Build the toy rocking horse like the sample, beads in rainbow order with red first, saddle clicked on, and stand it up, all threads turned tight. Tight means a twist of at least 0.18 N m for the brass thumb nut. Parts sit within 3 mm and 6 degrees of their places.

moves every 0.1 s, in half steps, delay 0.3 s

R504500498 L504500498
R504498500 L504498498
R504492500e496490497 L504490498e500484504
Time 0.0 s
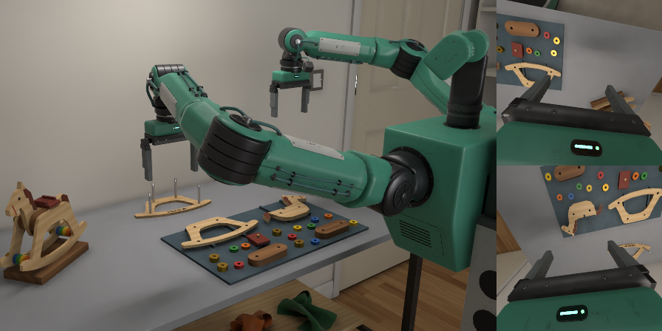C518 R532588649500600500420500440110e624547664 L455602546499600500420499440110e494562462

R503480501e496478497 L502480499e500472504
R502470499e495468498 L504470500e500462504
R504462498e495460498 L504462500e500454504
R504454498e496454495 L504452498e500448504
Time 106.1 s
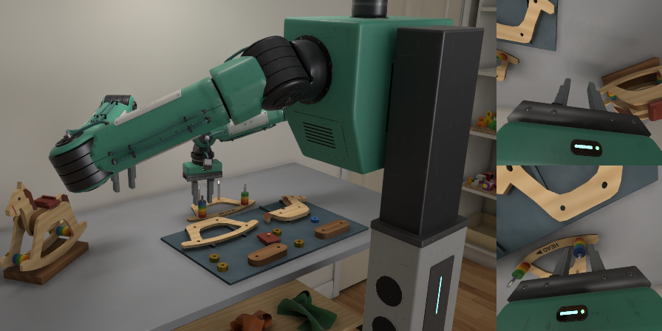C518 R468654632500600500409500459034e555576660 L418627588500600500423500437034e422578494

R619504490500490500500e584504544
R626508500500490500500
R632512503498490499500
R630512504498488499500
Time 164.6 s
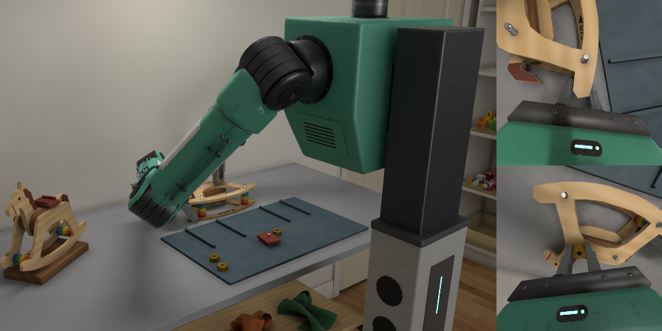C518 R478650671501600500456500410025e565564671 L460667632551584521538500407026e450612529

R501504498502620501500
R501502498502618501500
R501502498502618501500
R501502498500620500500
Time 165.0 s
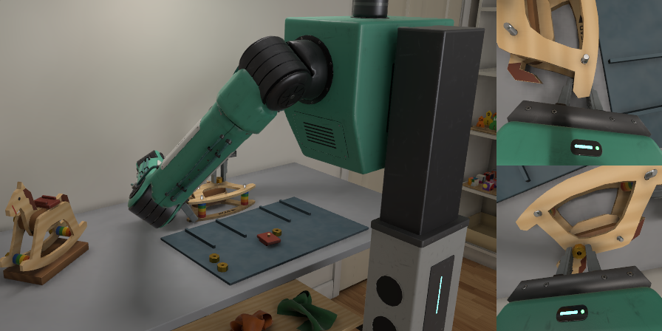C518 R478650671501600500406500465025e566565671 L460667632551584521538500407026e450612529

R501502498500618500500
R501502498502618501500
R501502498502618501500
R501502498500618500500
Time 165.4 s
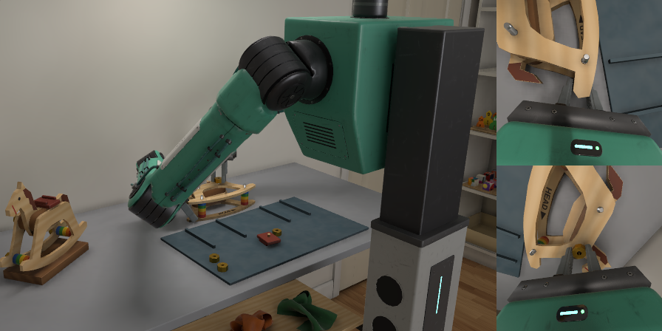C518 R478650671501600500408501538025e567567671 L460667632551584521538500407026e450612529

R501502498500618500500
R501502498502618501500
R501502498502618501500
R501502498500618500500
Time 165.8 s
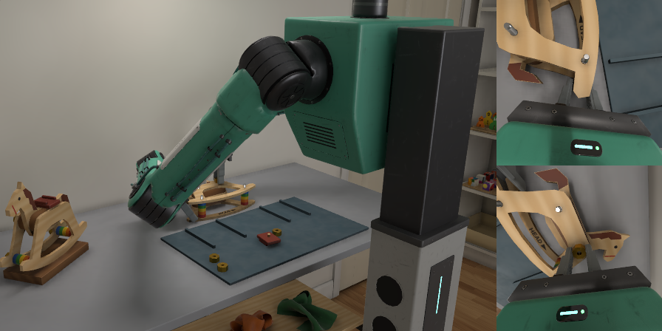C518 R478650671501600500477500597025e567570670 L460667632551584521538500407026e450612529

R501502498500618500500
R501502498502618501500
R501502498502618501500
R501502498500618500500
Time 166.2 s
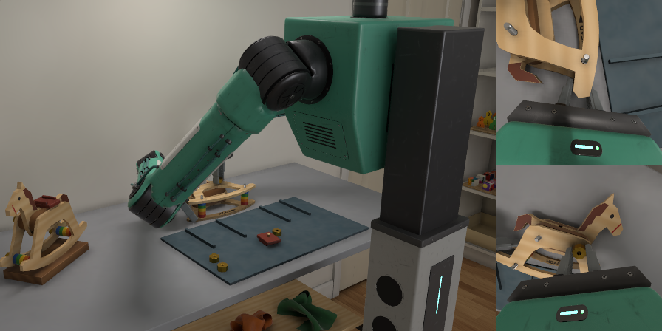C518 R478651670501600500549500587025e568572670 L460667632551584521538500407026e450612529

R501502498500618500500
R503502500502618501500
R503502500502618501500
R503502500500618500500
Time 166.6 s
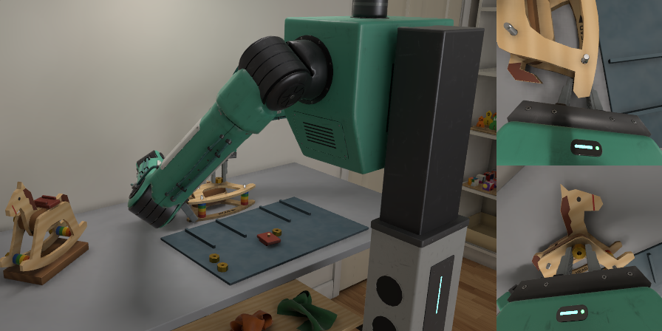C518 R478651670501600500599499510025e569576668 L460667632551584521538500407026e450612529

R501502498500618500500
R501502498502618501500
R501502498502610501500
R501502498500570500500
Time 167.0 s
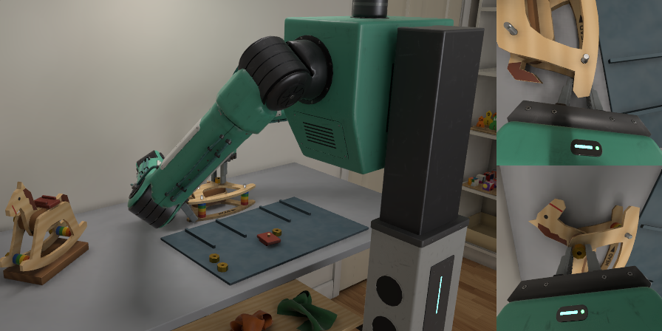C518 R478651670501600500574500433025e570579667 L460667632551584521538500407026e450612529

R501502498500528500500
hold
hold
R501502498500452500510
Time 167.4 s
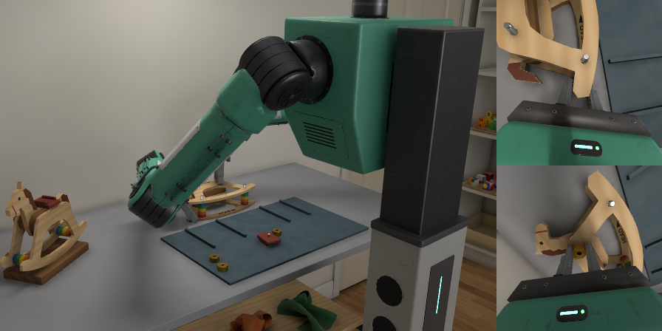C518 R478651670501600500530500404025e570582666 L460667632551584521538500407026e450612529

R501502498500404500500
R501502498500382500500
R502500501500380500500
R503498500500380500500
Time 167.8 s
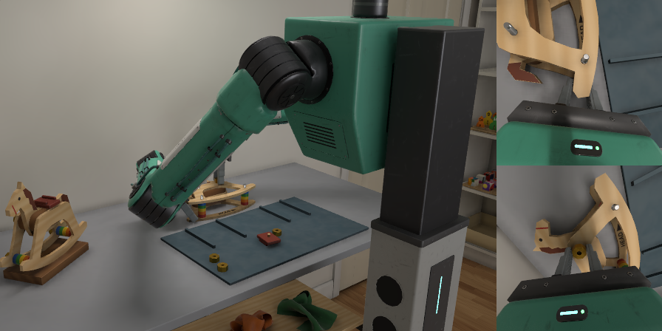C518 R478651670501600500559499419035e570580666 L460667632551584521538500407026e450612529

R503500500500380500500
R501500498500380500500
R500500500500380500500
R501500498500380500500
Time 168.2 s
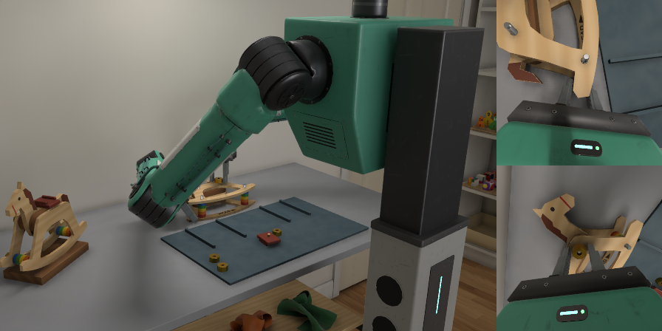C518 R478651670501600500598499481035e569577668 L460667632551584521538500407026e450612529

R501500498500380500500
R503500500500380500500
R503502500500380500500
R503502500500380500500
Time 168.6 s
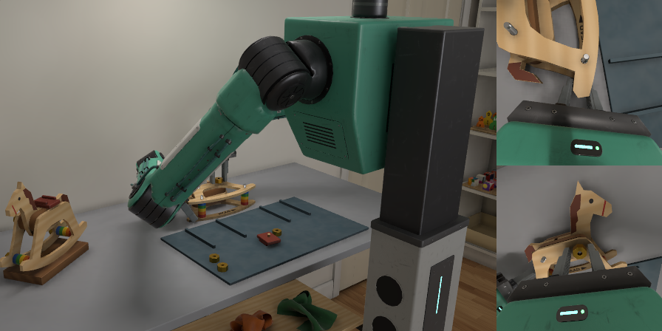C518 R478651671501600500571499570035e568573669 L460667632551584521538500407026e450612529

R501500498500380500500
R501500498500380500500
R501500498498380499500
R501500498498380499500
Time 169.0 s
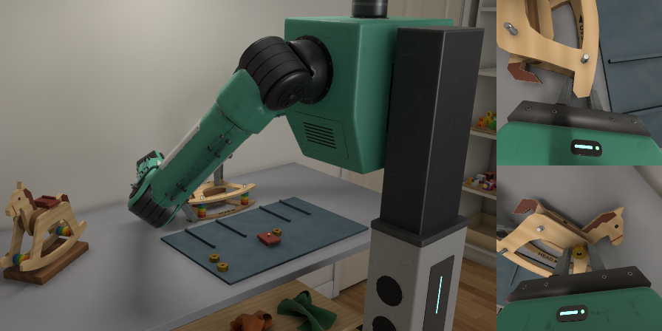C518 R478651671501600501493500600035e568570670 L460667632551584521538500407026e450612529

R501500498500380500500
R501502498500380500500
R503502500500382500500
R503500500500380500500
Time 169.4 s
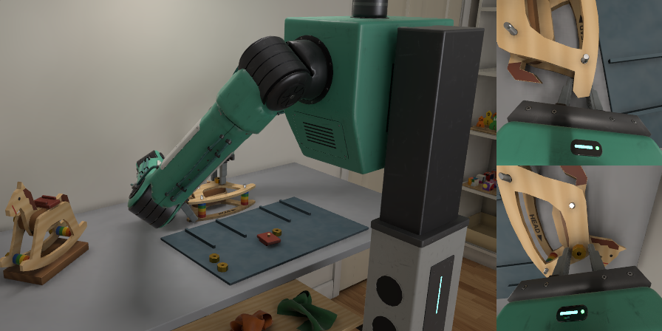C518 R478651670501600500419500559035e567568670 L460667632551584521538500407026e450612529

R503500500500388500500
R501500498500428500500
R501500498500480500481
R501500498500544500500
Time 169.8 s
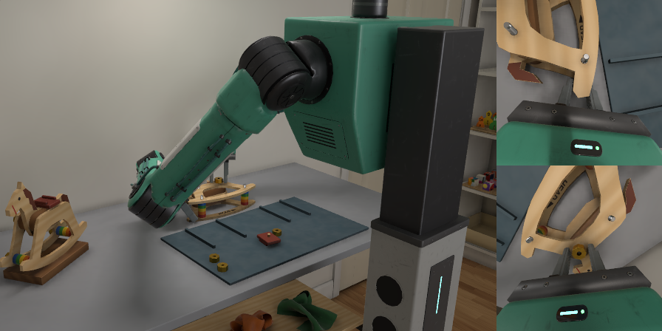C518 R478651671500600500402500480035e566566671 L460667632551584521538500407026e450612529

R501500498500592500500
R501500498500614500500
R501500498500620500500
R501500498500620500500
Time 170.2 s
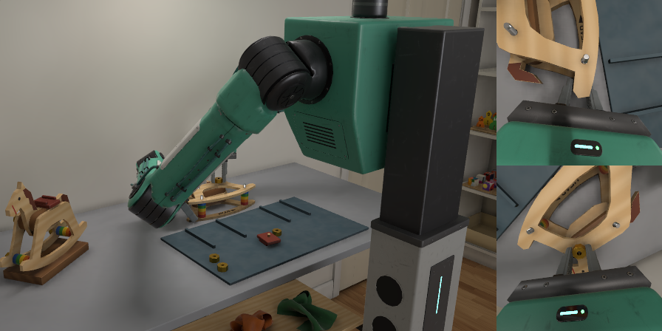C518 R478651671501600500400501499025e566567671 L460667632551584521538500407026e450612529

R501500498502620501500
R503500500502620501500
R503500500500620500500
R503500500502620501500
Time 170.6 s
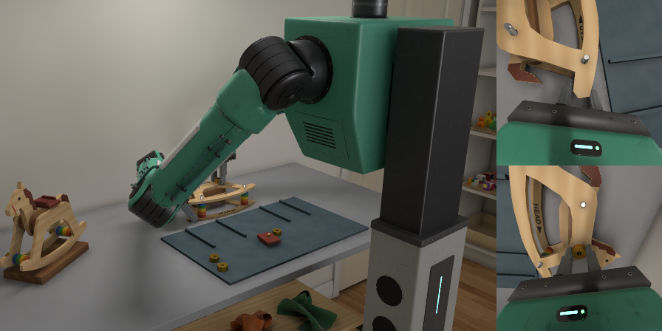C518 R478651671501600500427501568025e567568670 L460667632551584521538500407026e450612529

R501500498502620501500
R501500498502622501500
R501500498502620501500
R501500498502620501500
